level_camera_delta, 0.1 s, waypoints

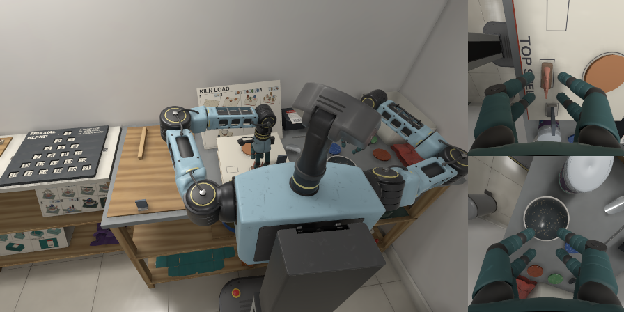R 506 727 778, 0 100 0, -63 0 78, 32, tips 19 -24 131, 19 24 131, -19 24 131, -19 -24 131. L 117 759 715, 0 100 0, -15 0 99, 34, tips 19 25 131, 19 -25 131, -19 -26 131, -19 26 131. Base. Camera 918, 1 72 70, 100 -2 0

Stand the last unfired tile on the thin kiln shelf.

R500500500500500500501t500500500i500500500m500501499r500499501 L500476500500499500501t500500500i500500500m500500500r500500500 B500500500
